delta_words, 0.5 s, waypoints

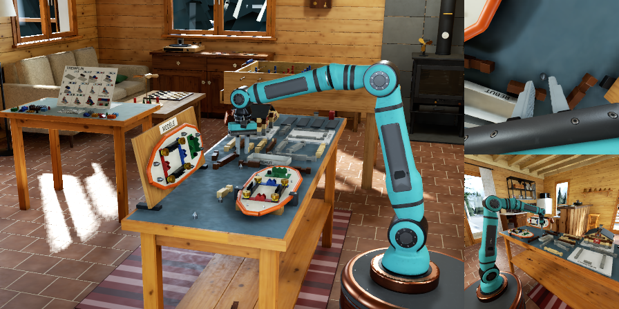R 43 651 2248, 0 100 -1, -96 0 -27, 24. Base. Camera 735, 0 28 96, 100 0 0

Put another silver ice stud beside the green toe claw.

R left 5 down 68 away 17 cw 4 B500500500
